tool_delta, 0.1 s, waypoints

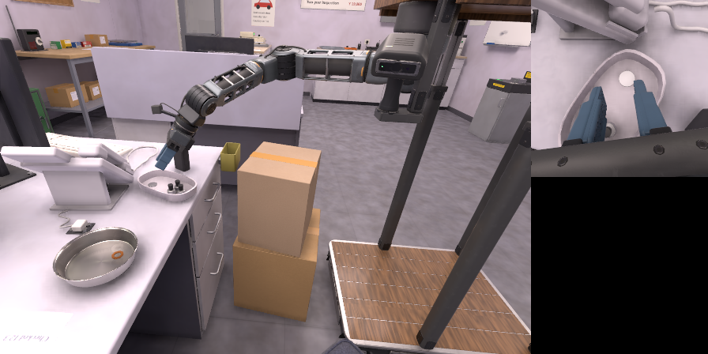R -300 366 735, -57 81 -17, -27 1 96, 34. Camera 452, 2 48 88, 100 -4 0

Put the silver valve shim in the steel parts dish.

R497513497499500501500
